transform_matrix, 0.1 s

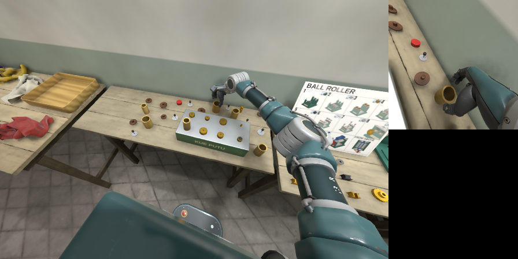R 706 107 85, -1 2 -100, 78 63 0, 60, tips 15 9 124, 24 84 125, 6 85 125, -10 40 66, -22 39 59. Base. Camera 122 25 618, 53 21 -82, 36 -93 0
matrix: -0.630 0.776 -0.013 0.706 0.776 0.630 0.015 0.107 0.020 0.000 -1.000 0.085; gripper: 0.060; thumb: 0.015 0.009 0.124; index: 0.024 0.084 0.125; middle: 0.006 0.085 0.125; ring: -0.010 0.040 0.066; little: -0.022 0.039 0.059
base: 0.000 0.000 0.000

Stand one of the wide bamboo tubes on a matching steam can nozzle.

matrix: -0.630 0.777 -0.005 0.708 0.777 0.630 0.012 0.107 0.013 0.004 -1.000 0.085; gripper: 0.061; little: -0.021 0.039 0.059
